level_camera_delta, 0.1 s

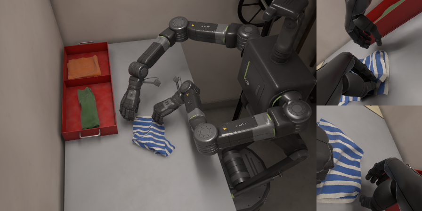R -115 1182 873, -2 100 -5, -36 -5 -93, 36, tips 15 21 124, 21 73 125, 4 72 125, -12 73 121, -27 75 109. L 2 1203 867, -22 97 -8, 91 24 34, 0, tips 15 -39 125, 21 -53 126, 4 -53 126, -13 -47 122, -27 -48 109. Base. Camera 1234, 0 79 62, 100 0 0

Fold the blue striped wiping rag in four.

R509516497501498499499t500500500i500499500m500500500r500501500l500500500 L500500500500500500501t505457475i497525488m501513493r500500500l500499500 B500500500
